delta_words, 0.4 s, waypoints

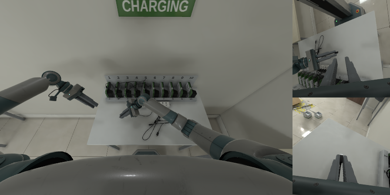R -192 732 315, -69 71 -15, -33 -13 93, 11. L -350 583 327, 55 82 -15, -83 55 0, 27. Base. Head 0 56. Camera 804, 0 83 56, 100 0 0

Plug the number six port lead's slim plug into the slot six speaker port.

R right 31 up 96 away 27 tipaway 22 ccw 21 tipleft 4 close 11 L right 0 B500500500
